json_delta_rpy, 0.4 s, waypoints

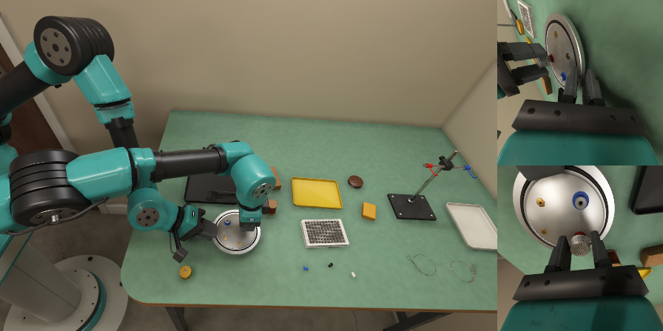R 800 48 49, 0 1 -100, -9 100 1, 35. L 700 21 22, 79 7 -60, -60 -6 -80, 13. Camera 758 -342 708, 5 67 -74, 100 3 9

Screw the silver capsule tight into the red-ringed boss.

{"right": {"rotation": {"roll": -0.3, "pitch": 0.1, "yaw": -23.2}, "grip": 0.29}, "left": {"position": {"x": 0.0, "y": 0.0, "z": -1.9}, "rotation": {"roll": -0.1, "pitch": 0.4, "yaw": 0.0}, "grip": 0.10}}
